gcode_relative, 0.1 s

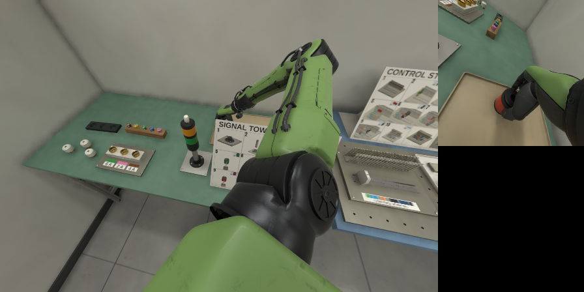R 428 -527 46, 0 0 -100, 98 18 0, 27, tips 15 17 124, 16 75 125, 6 44 69, -10 40 61. Base. Head -52 54. Camera 95 -58 632, 36 -46 -81, -79 -61 0

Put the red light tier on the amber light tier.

G91 G1 X0.0 Y0.0 Z0.0 A0.0 B0.0 C0.0 S12.5
